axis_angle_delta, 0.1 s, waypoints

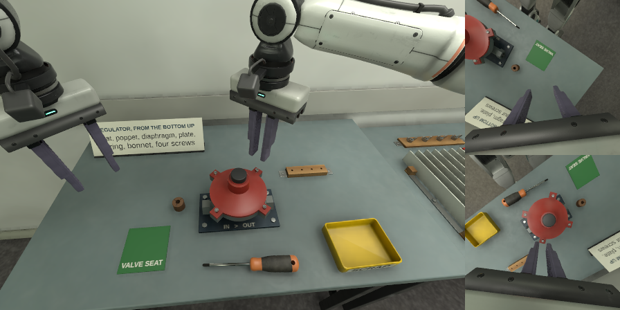R 475 -60 166, 0 0 -100, 60 80 0, 19. L 403 267 178, 0 0 -100, -70 71 0, 57. Base. Head 0 46. Camera 151 0 489, 70 0 -72, 0 -100 0

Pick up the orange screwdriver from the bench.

right position: -4.5 0.2 1.5; rotation: 0.00 0.03 1.00 23.9
left position: 0.0 -0.1 0.0; rotation: -0.75 0.01 -0.66 0.3
base: 0.0 0.0 0.0
head: -0.1 0.0
